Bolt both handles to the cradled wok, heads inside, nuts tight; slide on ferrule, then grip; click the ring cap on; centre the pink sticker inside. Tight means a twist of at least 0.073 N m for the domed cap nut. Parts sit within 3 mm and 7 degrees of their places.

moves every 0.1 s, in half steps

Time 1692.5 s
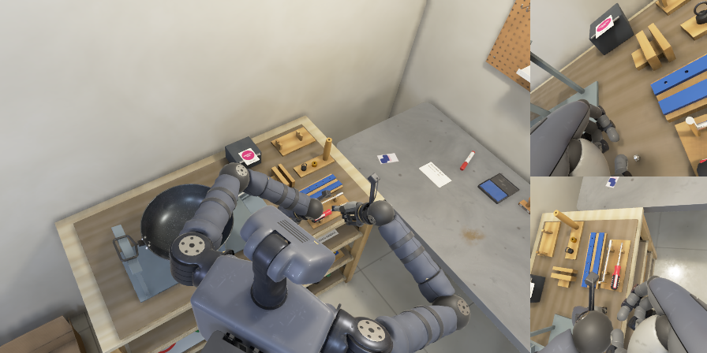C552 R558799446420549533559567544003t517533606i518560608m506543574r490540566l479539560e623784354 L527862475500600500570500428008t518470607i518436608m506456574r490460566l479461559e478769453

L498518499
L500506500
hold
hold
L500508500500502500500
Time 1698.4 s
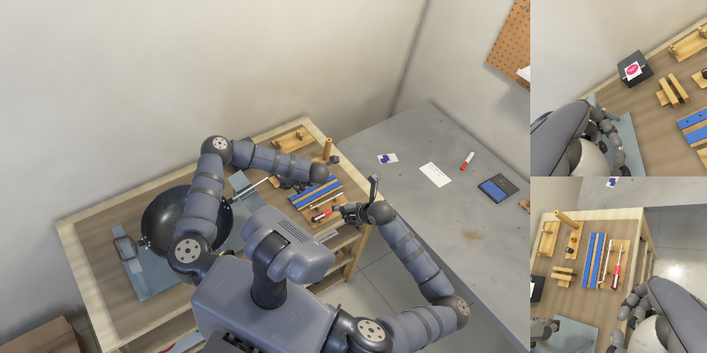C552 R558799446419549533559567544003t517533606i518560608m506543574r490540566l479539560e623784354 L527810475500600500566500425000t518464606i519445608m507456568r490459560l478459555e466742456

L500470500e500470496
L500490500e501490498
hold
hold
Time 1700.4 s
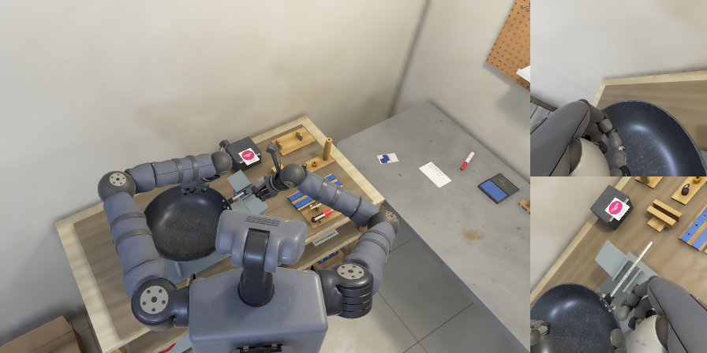C552 R481799461415549481523567570003t517533606i518560608m506543574r490540566l479539560e590784420 L439806467500600499597500477000t518464606i519445608m507456568r490459560l478459555e403738419

B500500579
B500500576
B500500571
R503500499 B500500566
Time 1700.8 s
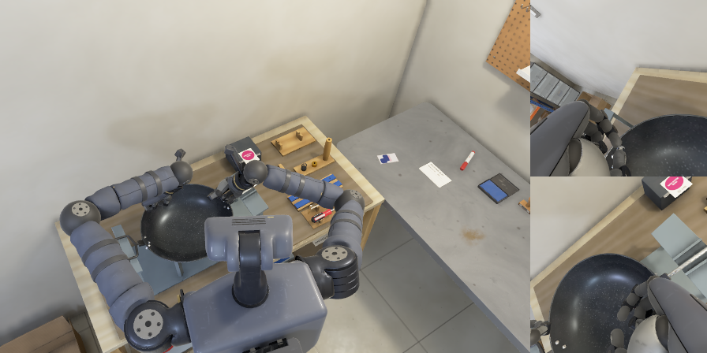C552 R453799454422549462507567574003t517533606i518560608m506543574r490540566l479539560e567784439 L410806450500600499600500500000t518464606i519445608m507456568r490459560l478459555e386738395

B500500560
B500500554
R502500501 B500500546
L502500501 B500500538
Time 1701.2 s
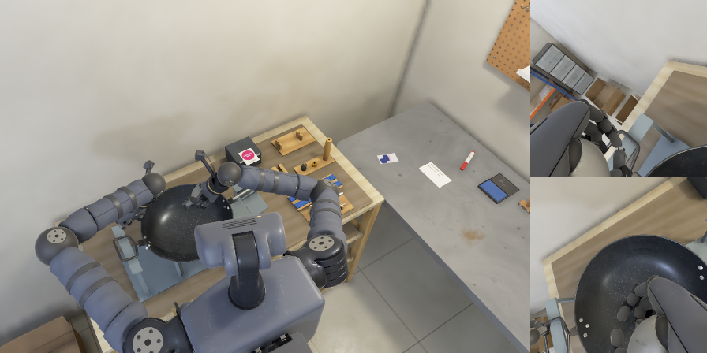C552 R435799446429549450495567574003t517533606i518560608m506543574r490540566l479539560e549784450 L393806435500600499599500515000t518464606i519445608m507456568r490459560l478459555e377738376

B500500529
L504498502 B500500520
R504500502 L504498502 B500500510
hold
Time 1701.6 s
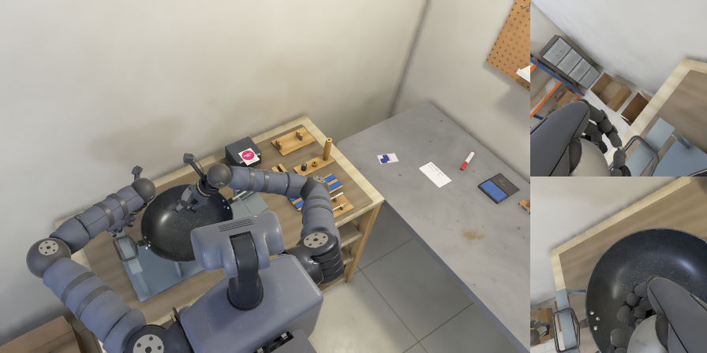C552 R429799443431549447492567573003t517533606i518560608m506543574r490540566l479539560e541784453 L388806430500600499598500520000t518464606i519445608m507456568r490459560l478459555e375738368

hold
L502500501500502500500
hold
hold
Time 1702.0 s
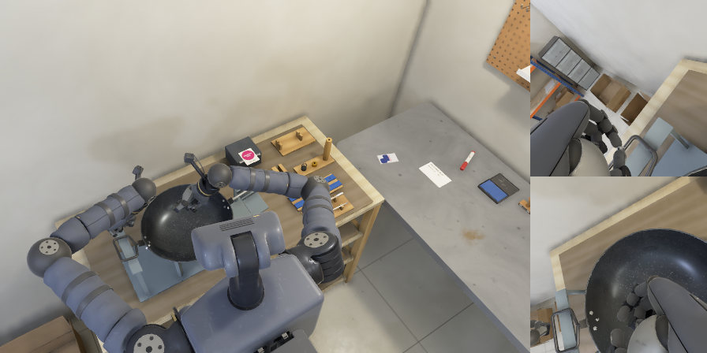C552 R429799443431549447492567573003t517533606i518560608m506543574r490540566l479539560e542784453 L389806430500600499598500519000t518464606i519445608m507456568r490459560l478459555e375738368

R493512497502500501500t500504500i500496500 L483510512515502496500
R487526494504500502500t500505500i501495500 L465524530530504492500
R477540492506500501500i501495500 L441536544548506486500
R471550491510502502500i501495500 L423544553563508482500
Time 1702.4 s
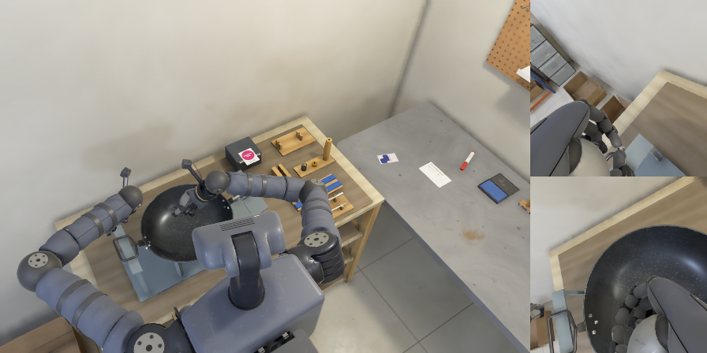C552 R426806442431551449491565576000t517538606i519556608m506543574r490540566l479539560e540787452 L380812439508596526598488514000t518464606i519445608m507456568r490459560l478459555e369743362

R470556489510502502500t500501500i500495500 L415538547569512483500e448550406
R470556489510502502500t500501500 L415528534570518486500e454546398
R472554490510502502500t500503500e488518492 L422518513568526489500e460546385
R474556490510502502500t500504500e481526485 L431516488563534491500
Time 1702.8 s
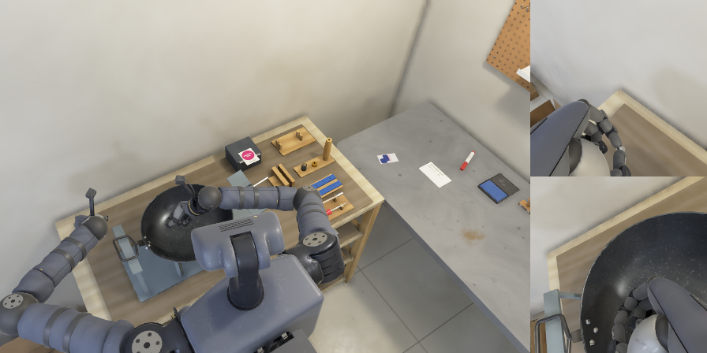C552 R420818440429553454491558581000t517539607i519552609m506543574r490540566l479539560e536792449 L363817446524572566597477489000t518464606i519445608m507456568r490459560l478459555e360753341

R472552490510500502500t500500499i500498499 L450522455554546492500
R473552488508502501500t501502498i501496497m500500499r500501499l500500499 L470534425545554494500
R475538487506502501500m500500497r500501498l500500497 L496548402531560490500
R477528483504500502500i501497498m500500497r500500497 L516562391519564487500
